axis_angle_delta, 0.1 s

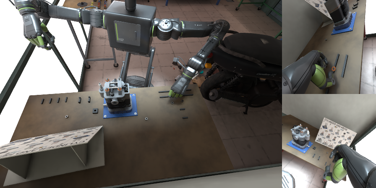R 406 -268 1095, -9 24 -97, 94 35 0, 15, tips 17 26 107, 17 68 108, 7 43 74, -10 40 66, -21 39 59. L 338 351 831, 1 -5 -100, -90 42 -3, 15, tips 17 -26 106, 17 -68 107, 6 -43 74, -10 -40 66, -22 -39 60. Base. Camera 822 246 1498, -54 -10 -83, -24 97 3

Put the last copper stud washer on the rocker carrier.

right position: 0.0 0.0 0.0; gripper: 1.6; thumb: 0.0 0.0 0.0; index: 0.0 0.0 0.0; middle: 0.0 0.0 0.0; ring: 0.0 0.0 0.0; little: -0.1 0.0 0.0
left position: 0.0 -0.1 -0.4; rotation: 0.32 0.95 0.01 0.3; gripper: 1.5; thumb: 0.0 0.0 0.0; index: 0.0 0.0 0.0; middle: 0.0 0.0 0.0; ring: 0.0 0.0 0.0; little: 0.0 0.0 0.0
base: 0.0 0.0 0.0
